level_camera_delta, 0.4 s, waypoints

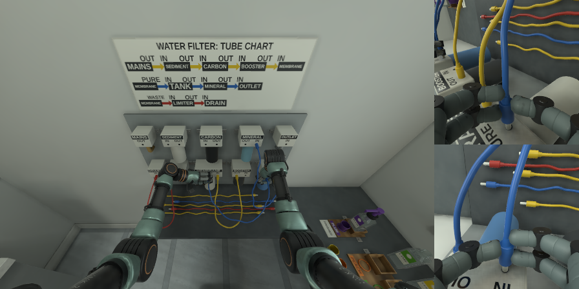R 269 667 463, 14 97 18, -98 16 -10, 6, tips 0 -13 130, 12 10 130, -12 11 131. L -41 665 459, 77 60 21, -63 76 12, 5, tips 0 12 130, 12 -9 130, -12 -11 131. Base. Head 0 41. Camera 861, 0 66 75, 100 0 0

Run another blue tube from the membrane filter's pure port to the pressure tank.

R500499510500500500494t500518487i500486491m500483489 L499499510500500500495t500482487i500514491m500517489 B500500500 E500501
